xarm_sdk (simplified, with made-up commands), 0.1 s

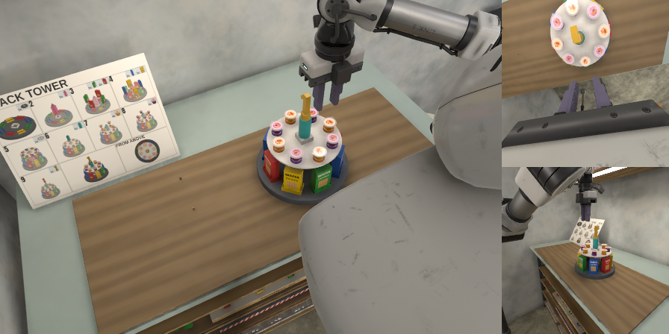R 574 -67 313, 0 0 -100, -1 -100 0, 28. Base. Camera 82 297 862, 58 -22 -78, -42 -91 -6
arm.set_servo_cartesian([573.5, -67.3, 313.0, -180.0, -0.2, -0.6])
arm.set_gripper_position(213)
base.move(0.0, 0.0, 0.0)

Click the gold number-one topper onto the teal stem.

arm.set_servo_cartesian([535.5, -67.0, 293.5, -180.0, 0.4, -0.6])
arm.set_gripper_position(522)
